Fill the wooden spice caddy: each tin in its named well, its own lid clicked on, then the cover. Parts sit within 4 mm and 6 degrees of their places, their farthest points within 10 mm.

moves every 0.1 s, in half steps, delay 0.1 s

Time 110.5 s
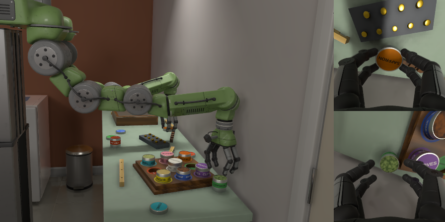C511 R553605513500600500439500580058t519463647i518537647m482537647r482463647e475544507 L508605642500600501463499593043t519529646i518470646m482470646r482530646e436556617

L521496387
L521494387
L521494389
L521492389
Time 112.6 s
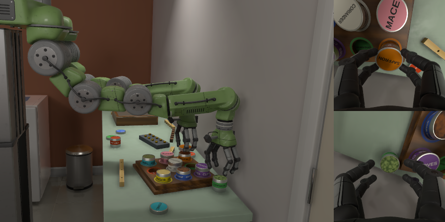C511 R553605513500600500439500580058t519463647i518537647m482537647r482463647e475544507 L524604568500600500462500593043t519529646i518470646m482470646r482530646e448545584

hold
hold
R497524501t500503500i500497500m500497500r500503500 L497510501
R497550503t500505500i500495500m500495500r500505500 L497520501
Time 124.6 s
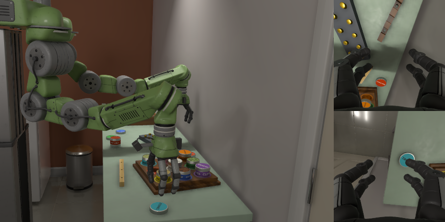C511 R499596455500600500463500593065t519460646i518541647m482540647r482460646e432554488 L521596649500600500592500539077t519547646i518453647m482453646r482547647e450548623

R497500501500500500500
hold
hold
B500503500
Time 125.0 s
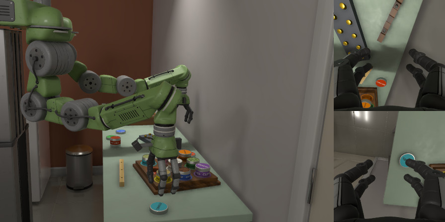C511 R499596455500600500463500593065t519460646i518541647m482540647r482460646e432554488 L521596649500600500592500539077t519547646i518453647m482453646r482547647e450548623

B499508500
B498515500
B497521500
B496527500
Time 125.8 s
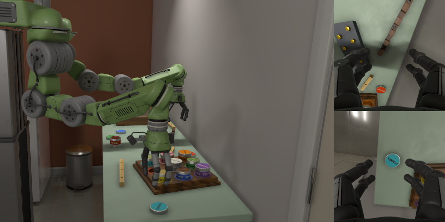C511 R493596472500600500463500593065t519460646i518541647m482540647r482460646e425554508 L515596666500600500592500539077t519547646i518453647m482453646r482547647e443548643

B493553501
B492557500
B492560500
B491564500
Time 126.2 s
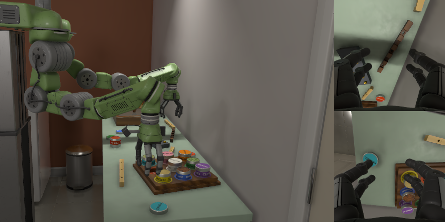C511 R486596494500600500463500593065t519460646i518541647m482540647r482460646e417554530 L507596688500600500592500539077t519547646i518453647m482453646r482547647e435548665

B491567501
B490570500
B490572501
B490573500
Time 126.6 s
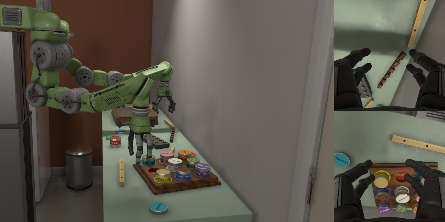C511 R476596521500600500463500593065t519460646i518541647m482540647r482460646e407554557 L497596714500600500592500539077t519547646i518453647m482453646r482547647e424548692

B491573501
B490573500
B490573501
B490572500
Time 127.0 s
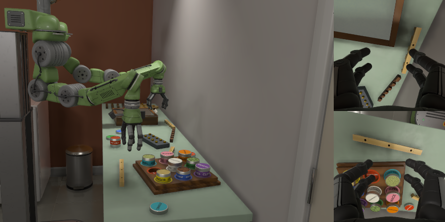C511 R465596550500600500463500593065t519460646i518541647m482540647r482460646e397554586 L486596744500600500592500539077t519547646i518453647m482453646r482547647e414548721

B491571500
B491569500
B491566501
L499498497 B491563501
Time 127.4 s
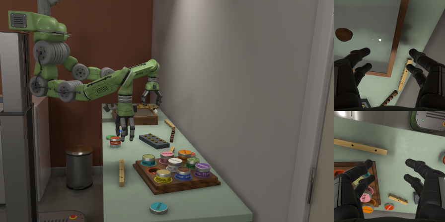C511 R455596578500600500462500593065t519460646i518541647m482540647r482460646e387554613 L476596771500600500592500540077t519547646i518453647m482453646r482547647e404548748

B492559500
B493556500
B493552500
B494546500
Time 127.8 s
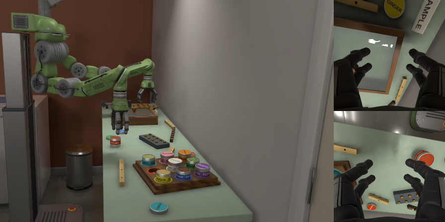C511 R447596601500600500462501593065t519460646i518541647m482540647r482460646e379554636 L468596795500600500592500540077t519547646i518453647m482453646r482547647e396548770

B494541500
B495536501
B496531501
B497525500
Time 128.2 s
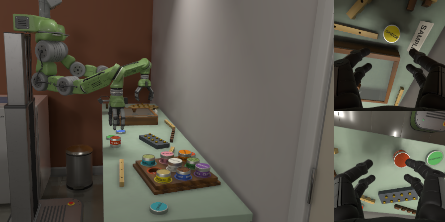C511 R441596617500600500462501593065t519460646i518541647m482540647r482460646e373554650 L462596811500600500592500540077t519547646i518453647m482453646r482547647e390548785

B497518500
B498512500
B499506500
hold
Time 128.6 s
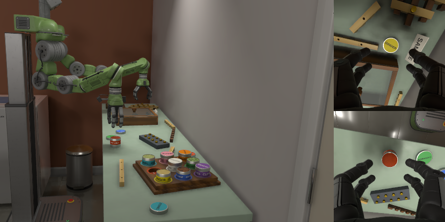C511 R439596624500600499462501593065t519460646i518541647m482540647r482460646e371554656 L459596817500600500592500540077t519547646i518453647m482453646r482547647e388548791

hold
hold
hold
hold
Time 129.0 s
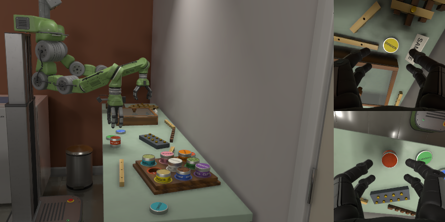C511 R439596623500600500462500593065t519460646i518541647m482540647r482460646e371554656 L459596817500600500592500540077t519547646i518453647m482453646r482547647e388548790

R499528504t500501500i500499500m500499500r500501500 L499528502t500498500i500501500m500502500r500499500
R503560505t500505500i500495500m500495500r500505500 L503558503t500494500i500505500m500506500r500495500
R503580503 L504576501
R502576501t500505500i500495500m500495500r500505500 L504572501t500495500i500505500m500505500r500495500
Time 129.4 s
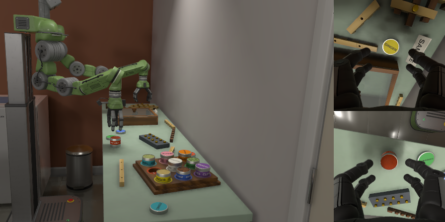C511 R439604624500600500462500593060t519462646i518538647m482538647r482462646e371561656 L460603817499600500592501540071t519543646i518456647m482456646r482544647e388551791

R498560499t500505500i500495500m500495500r500505500 L500570500t500495500i500505500m500505500r500495500
R497534501t500505500i500495500m500495500r500505500 L498564499t500495500i500505500m500505500r500495500
R497514501t500505500i500495500m500495500r500505500 L496556499t500495500i500505500m500505500r500495500
Rt500505500i500495500m500495500r500505500 L496544499t500495500i500505500m500505500r500495500
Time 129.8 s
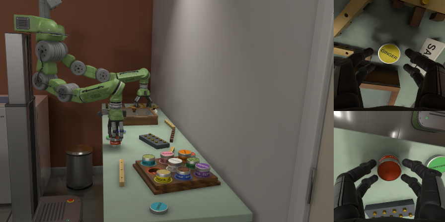C511 R439615624500600500462500593048t519468646i518532647m482532647r482468646e370566656 L460618817499600500592501540059t519537646i518462647m482462646r482539647e388555790

Rt500505500i500494500m500495500r500505500 L498526499t500495500i500505500m500505500r500495500
R498498499t500505500i500494500m500495500r500505500 L498514499t500495500i500505500m500505500r500495500
Rt499500500i500494500m500499500r500505500 Lt500495500i500505500m500505500r500495500
Rt500502499i500496499m500496499r500503499 Lt500495500i500505500m500505500r500495500
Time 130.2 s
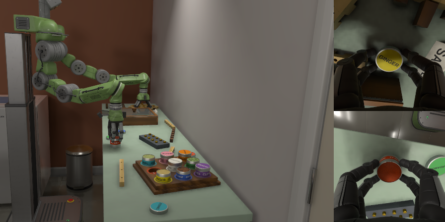C511 R439615624500600500462500593038t519473647i518527647m482528647r482472647e370566656 L461623817500600500592500540049t519531646i518466647m482467646r482533647e388555790

Rt500506498i500492497m500490497r500508498 L496500501t500501500i500505500m500499500r500495500
Rt500510497i500487496m500486496r500513496 Li500506500r500501500
Ri500487496m500486496r500514496 Lt500497499i500503499m500504499r500497499
Rt500509498 Lt500492499i500509498m500510498r500491498
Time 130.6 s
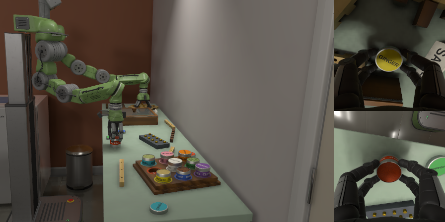C511 R439615624500600500462500593036t519474646i518526646m482527646r482473646e370566656 L461623817500600500592500540046t519531647i518469647m482467647r482532647e388555790

Lt500489498i500513496m500515497r500485497
Li500514497m500515497r500485497
Li500514497
hold
hold
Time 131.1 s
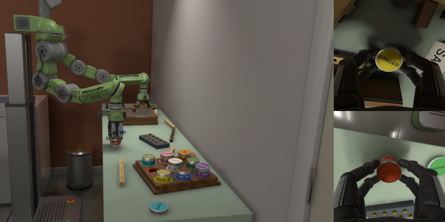C511 R439615624500600500462500593036t519474646i518526646m482527646r482473646e370566656 L461623817500600500592500540041t519528646i518471646m482469646r482530646e388556790

R497496501
L496500501
hold
R497498501
hold
R497490501 L496498501
R499474502 L496496501
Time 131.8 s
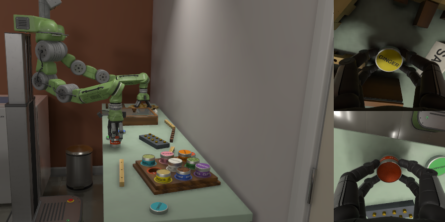C511 R439615624500600500462500593036t519474646i518526646m482527646r482473646e370566656 L461623817500600500592500540041t519528646i518471646m482469646r482530646e388556790

R499454502 L496488499
R497436501 L498476499
R503434522 L498454499
R515448562 L497434501
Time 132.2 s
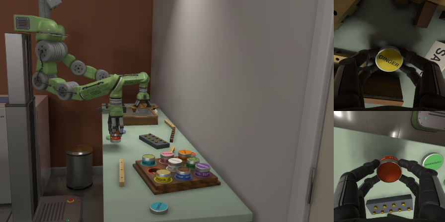C511 R440605624501600500462501593036t519474646i518526646m482527646r482473646e371560656 L460620817500600500592500540041t519528646i518471646m482469646r482530646e388555790

R526464598 L492422487
R530476610 L483422463
R530482611 L473436436
R530484611502500501500 L466456414
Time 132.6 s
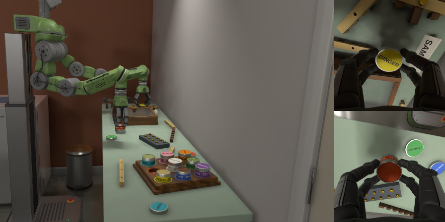C511 R445598644500600499462501593036t519474646i518526646m482527646r482473646e373558663 L459605812500600500592499540041t519528646i518471646m482469646r482530646e385555786

R529484609 L459470402499502502500
R529484609 L458474399
R530486611 L458480399
R530484611 L459484397
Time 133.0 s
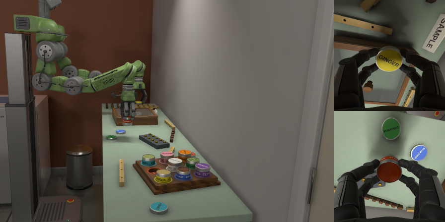C511 R451596666500600499462500593036t519474646i518526646m482527646r482473646e379556669 L451599793501600501592499539041t519528646i518471646m482469646r482530646e377558776

R526486598 L459490397
R519488574 L459494397497502501500
R511492544 L459498397
R502496518 L457498395
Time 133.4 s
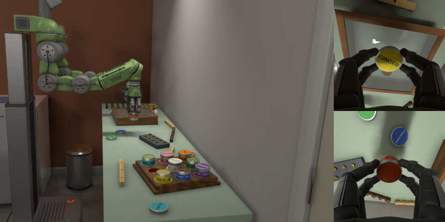C511 R457593685500600499462500593036t519474646i518526646m482527646r482473646e384555675 L443597772501600500592499538041t519528646i518471646m482469646r482530646e368559767

R497498503 L457498395
Re497476501 L457496397e465472465
Re497474501 L459496397
Re500478500 L459498397
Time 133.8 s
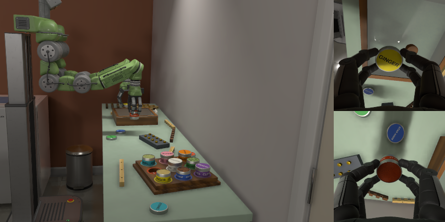C511 R457593686500600500462500593036t519474646i518526646m482527646r482473646e384554675 L435596751501600500592499538041t519528646i518471646m482469646r482530646e360555760

Re500480500 L462500411
R500498500 L472498433499502502500
L482498460
L491498482
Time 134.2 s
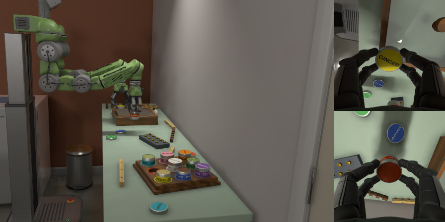C511 R457593686500600500462500593036t519474646i518526646m482527646r482473646e385555675 L429596734500600501593500537041t519528646i518471646m482469646r482530646e357554755

Lt499490497i501513497m501514497r501486497
L499498502498500499500
hold
L497498501
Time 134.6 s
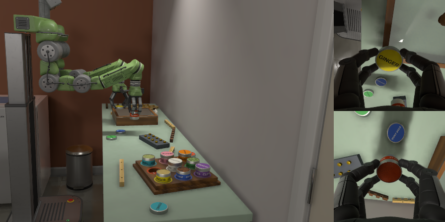C511 R457593686500600500462500593036t519474646i518526646m482527646r482473646e384555675 L428596733500600500593500538041t519528646i518471646m482469646r482530646e357554755

hold
hold
B500498500
B501494500
B501489500
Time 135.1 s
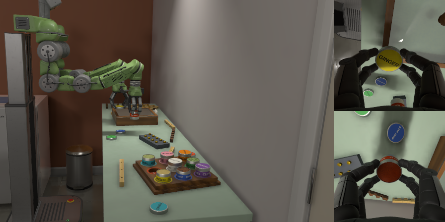C511 R457593686500600500462500593036t519474646i518526646m482527646r482473646e385555674 L428596733500600500593500537041t519528646i518471646m482469646r482530646e357554754

B502485500
B502480499
B503476499
B503472499
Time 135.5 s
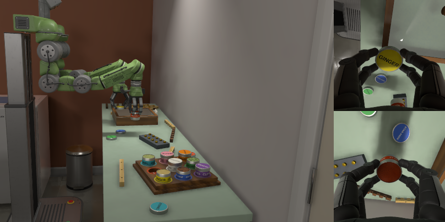C511 R460593679500600500462500593036t519474646i518526646m482527646r482473646e387555667 L431596726500600500593500537041t519528646i518471646m482469646r482530646e360554746

B503468499
B503464499
B504460499
B505456499
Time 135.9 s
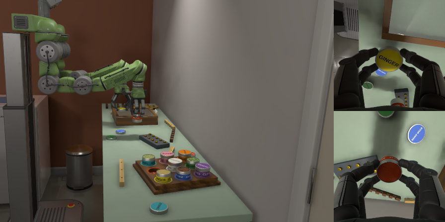C511 R464593666500600500463500593036t519474646i518526646m482527646r482473646e392555653 L435596713500600500593500537041t519528646i518471646m482469646r482530646e365554733

B505453499
B506450499
B506447499
B506444499
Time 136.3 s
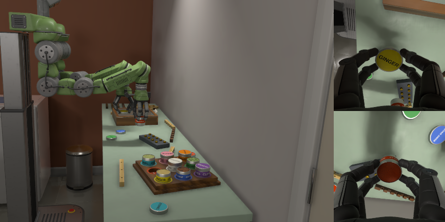C511 R470593646500600500463500593036t519474646i518526646m482527646r482473646e398555633 L442596693500600500593500537041t519528646i518471646m482469646r482530646e372554713

B506441498
B506438498
B507436498
B507435499
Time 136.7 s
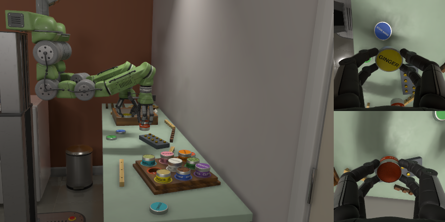C511 R478593622500600500463500593036t519474646i518526646m482527646r482473646e406555609 L449596669500600500593500536041t519528646i518471646m482469646r482530646e379554689

B507433498
B507432498
B507430498
B508430499
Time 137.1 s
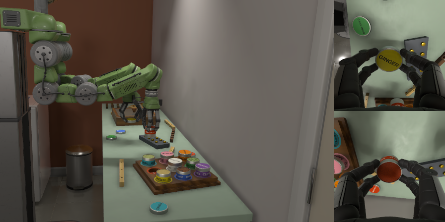C511 R486593594500600500464500593036t519474646i518526646m482527646r482473646e414555581 L458596642500600500593500536041t519528646i518471646m482469646r482530646e388554661

B508429498
B508430498
Li501512498m501514497r501486497 B507430498
B507430499
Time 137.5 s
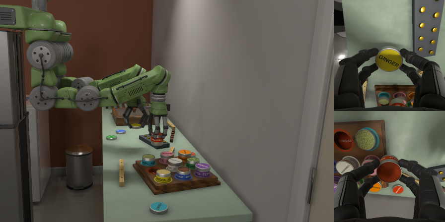C511 R495593565500600500464500593036t519474646i518526646m482527646r482473646e423555553 L467596613500600500594500535041t519528646i518471646m482469646r482530646e398554633

B507430498
B507431498
B507432498
B507434499
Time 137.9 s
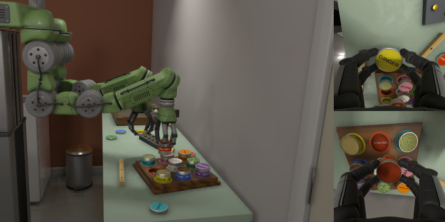C511 R504593537500600500465500594036t519474646i518526646m482527646r482473646e432555525 L476596585500600500594500535041t519528646i518470647m482469646r482530646e406554605

B507436498
B507438498
B507440498
B506443499
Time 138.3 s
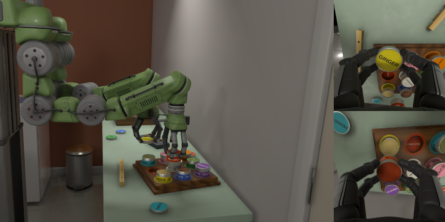C511 R511593511500600500465500594036t519474646i518526646m482527646r482473646e439555500 L484596559500600500594500534041t519528646i518470647m482469646r482530646e414554580

B505445499
B505449499
B505451499
B505455499
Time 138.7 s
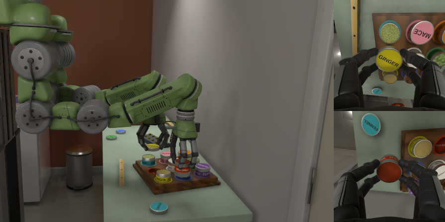C511 R518593489500600500466500594036t519474646i518526646m482527646r482473646e445555479 L490596537500600500594500534041t519528646i518470647m482469646r482530646e421554559

B505459499
B504463499
B504466499
B503470499
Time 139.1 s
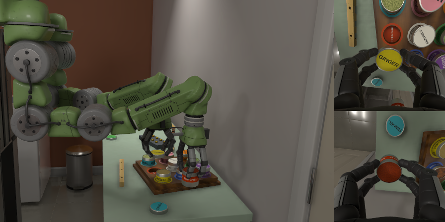C511 R523593472500600500466500594036t519474646i518526646m482527646r482473646e450555463 L496596520500600500594500534041t519528646i518470647m482469646r482530646e425554544

B503474499
B502479499
B502483500
B501488500
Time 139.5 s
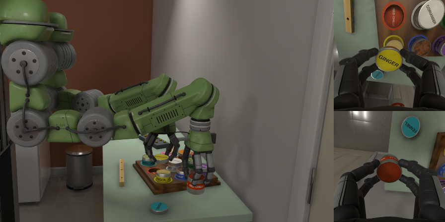C511 R525593462500600500466500594036t519474646i518526646m482527646r482473646e452555454 L498596510500600500594500534041t519528646i518470647m482469646r482530646e428554534

B501492500
hold
hold
hold
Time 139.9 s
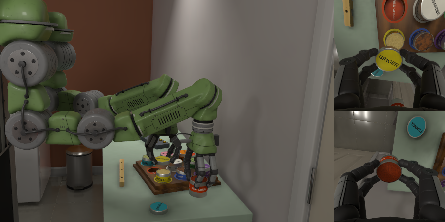C511 R526593459500600500466500594036t519474646i518526646m482527646r482473646e453555452 L499596508500600500594500534041t519528646i518470647m482469646r482530646e429554533

L501518522500498500500
L507536536500494500500
L507540536500494500500
L502530524500496500500
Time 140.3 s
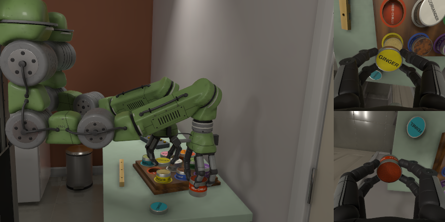C511 R526593460500600500466500594036t519474646i518526646m482527646r482473646e453555452 L500601512500600500593500536041t519528646i518470647m482469646r482530646e429558534

L500516513
L496506505501498498500
L497498501
hold
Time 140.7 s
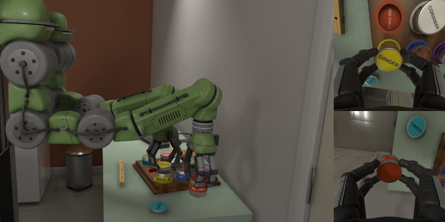C511 R526593460500600500466500594036t519474646i518526646m482527646r482473646e453555452 L501604515500600500593500538041t519528646i518470647m482469646r482530646e428560535

hold
hold
Rt499509497m500488497r500514496
hold
L499498502
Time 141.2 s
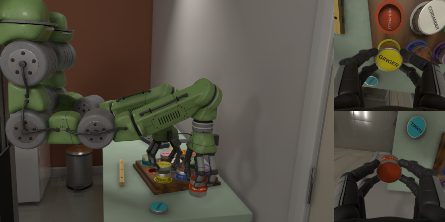C511 R526593460500600500466500594036t519474646i518526646m482527646r482473646e453555452 L501604515500600500593500538041t519528646i518470647m482469646r482530646e428560535

hold
hold
hold
L496514499
L494526498
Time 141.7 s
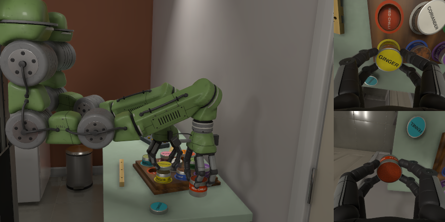C511 R526593460500600500466500594036t518474646i518526646m482527646r482473646e453555452 L501604515500600500593500538041t519528646i518470647m482469646r482530646e428560535

L496528501
L497520501
L498514499
L498512499
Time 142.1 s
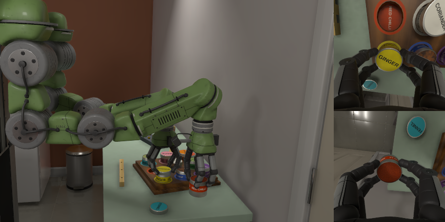C511 R526593460500600500466500594036t518474646i518526646m482527646r482473646e453555452 L501609515500600500593500538041t519528646i518470647m482469646r482530646e428563535

hold
hold
L497504501
hold
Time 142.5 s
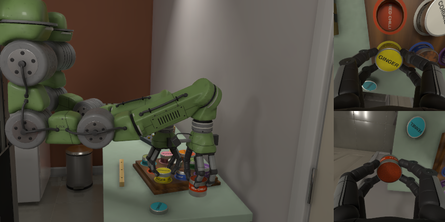C511 R526593460500600500466500594035t518474646i518526646m482527646r482473646e453555452 L501610514500600500593500538041t519528646i518470647m482469646r482530646e428563535

Rt500511497i500485496m500484496r500516495 Lt500493498i500510498m500511498r500490498
Rt500514496i500480494m500480494r500521493 Lt500498500i500503500m500504500r500497500
Rm500479494r500522493 Lt500501500i500499500m500499500r500501500
Rt500514495i500479493 Lt500501500i500499500m500499500r500501500
Rm500479494 Lt500502500i500498500m500498500r500502500
Lt500502500i500498500m500498500r500502500
Lt500506500i500494500m500495500r500505500
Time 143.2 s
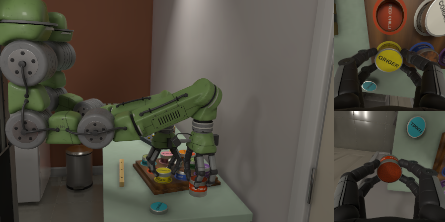C511 R526593460500600500466500594034t519475646i518526646m482527646r482474646e453555452 L501611514500600500593500538046t519530646i518468647m482466647r482532646e428563535

Lt500509500i500492500m500492500r500508500
Lt500508500m500494500
Lm500497500r500504500
hold
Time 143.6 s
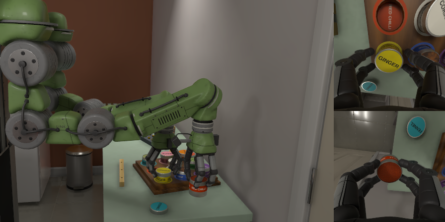C511 R526593460500600500466500594034t519475646i518526646m482527646r482474646e453555452 L501611514500600500593500538062t519539646i518461647m482460647r482539647e428563535

hold
hold
L497498501
L497496501
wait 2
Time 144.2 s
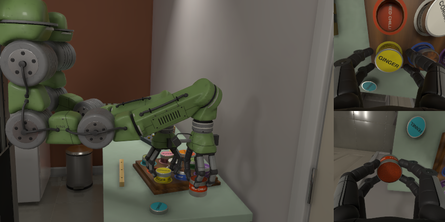C511 R526593460500600500466500594034t519475646i518526646m482527646r482474646e453555452 L501610515500600500593500538064t519540646i518460647m482460647r482540646e428563535

hold
L497480501
L503462503501500498500
L533460513505500485500
L559474524511500474500
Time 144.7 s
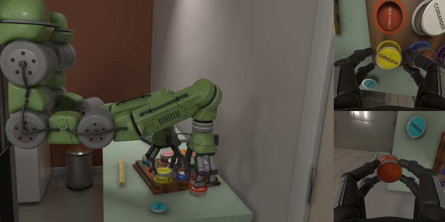C511 R526593460500600500466500594034t519475646i518526646m482527646r482474646e453555452 L502606515502600501593498538064t519540646i518460647m482460647r482540646e429561535

L548496520509500480500
L520514509
L501526503
L497530501
